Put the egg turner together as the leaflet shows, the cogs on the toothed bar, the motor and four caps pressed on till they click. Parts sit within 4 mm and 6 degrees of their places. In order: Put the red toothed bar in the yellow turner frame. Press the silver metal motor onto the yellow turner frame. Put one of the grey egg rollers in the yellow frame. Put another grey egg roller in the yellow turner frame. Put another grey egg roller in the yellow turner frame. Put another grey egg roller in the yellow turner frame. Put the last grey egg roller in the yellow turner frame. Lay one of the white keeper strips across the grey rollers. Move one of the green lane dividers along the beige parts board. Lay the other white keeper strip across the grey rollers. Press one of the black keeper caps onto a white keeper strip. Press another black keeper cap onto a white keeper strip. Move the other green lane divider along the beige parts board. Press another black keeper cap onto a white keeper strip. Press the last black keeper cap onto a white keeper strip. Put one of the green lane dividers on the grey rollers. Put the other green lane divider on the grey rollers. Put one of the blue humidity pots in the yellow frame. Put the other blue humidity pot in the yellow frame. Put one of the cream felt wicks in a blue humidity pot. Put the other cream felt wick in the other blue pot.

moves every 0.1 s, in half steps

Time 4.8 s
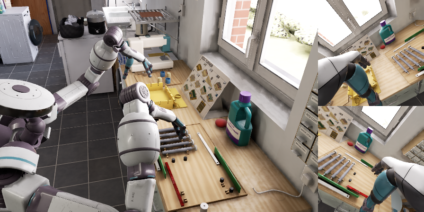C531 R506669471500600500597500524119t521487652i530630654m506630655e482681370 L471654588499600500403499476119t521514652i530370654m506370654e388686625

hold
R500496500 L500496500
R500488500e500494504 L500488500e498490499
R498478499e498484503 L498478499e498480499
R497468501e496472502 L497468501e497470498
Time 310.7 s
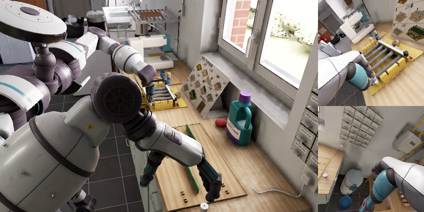C531 R511609351501600500599500483119t521486652i530630654m506630655e399617310 L488705613499600500508500400001t522452652i529433653m505428653e403620652

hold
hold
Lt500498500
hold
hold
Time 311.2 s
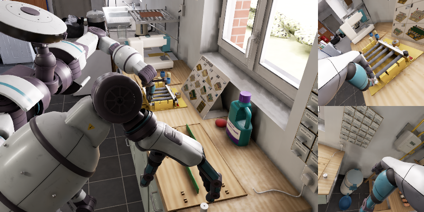C531 R511609351500600500599500483119t521486652i530630654m506630655e399617310 L488705613499600500508500400002t522453653i529433653m505428653e403620652

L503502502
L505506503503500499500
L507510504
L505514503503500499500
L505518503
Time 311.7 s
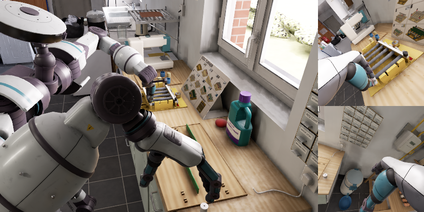C531 R511609351500600500599500483119t521486652i530630654m506630655e399617310 L489707614500600501508501400003t521453653i529433653m505428653e404620651

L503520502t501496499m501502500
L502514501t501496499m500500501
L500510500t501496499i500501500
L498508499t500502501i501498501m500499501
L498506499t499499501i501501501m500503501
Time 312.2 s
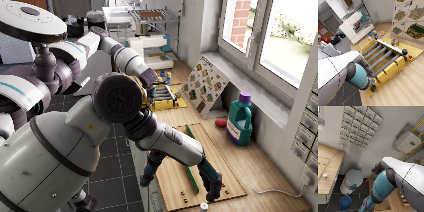C531 R511609351500600500599500483119t521486652i530630654m506630655e399617310 L489710614500600502508502400000t522451653i530432654m506429654e406620651

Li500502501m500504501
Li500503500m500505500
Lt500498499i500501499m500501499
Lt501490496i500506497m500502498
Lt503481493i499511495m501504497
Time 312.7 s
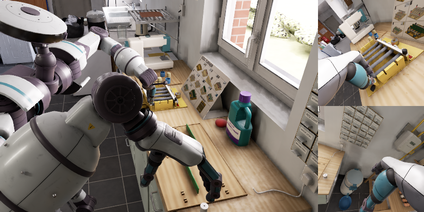C531 R511609351500600500599500483119t521486652i530630654m506630655e399617310 L489710614500600501508501400000t521448652i530434654m506434653e406620651

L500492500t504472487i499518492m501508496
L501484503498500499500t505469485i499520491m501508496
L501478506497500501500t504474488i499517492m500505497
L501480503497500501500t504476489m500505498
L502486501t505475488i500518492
